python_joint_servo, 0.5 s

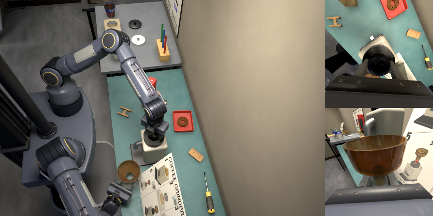R joints 65 67 -2 113 68 61 -15, 315 -238 40, 59 76 -26, 79 -61 0, 40. L joints -21 62 35 75 -48 73 -63, 454 -120 239, 1 1 -100, 75 -66 0, 58. Torso joints 575. Base. Camera 338 -600 1281, 15 50 -85, 98 -20 5
right.servo_j([1.135, 1.174, -0.037, 1.971, 1.186, 1.073, -0.265])
right.gripper.move(0.040)
left.servo_j([-0.364, 1.078, 0.616, 1.311, -0.838, 1.281, -1.099])
left.gripper.move(0.058)
torso.move(0.575)
base.move(0.000, 0.000, 0.000)

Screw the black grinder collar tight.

right.gripper.move(0.036)
left.servo_j([-0.315, 1.117, 0.715, 1.303, -0.914, 1.327, -1.729])
left.gripper.move(0.048)
